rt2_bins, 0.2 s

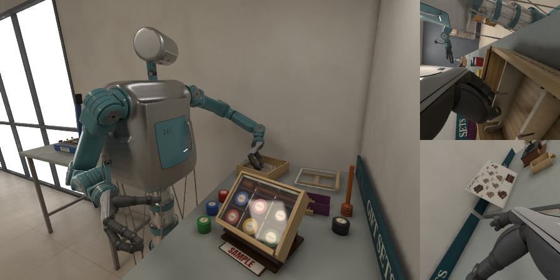R 349 -387 208, 90 41 -17, 35 -90 -27, 96, tips 15 -12 123, 21 106 124, 4 106 125. L 378 368 50, 51 -26 -82, 36 93 -7, 11, tips 16 -34 124, 21 -60 125, 4 -60 126. Base. Camera 694 -676 499, -49 83 -26, 87 50 -5

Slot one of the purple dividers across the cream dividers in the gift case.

0 128 128 128 128 128 128 0 128 128 128 128 128 128 128 128 128 130 127 148 128 128 129 224 128 128 128 128 128 128 128 128 128 128 128 128
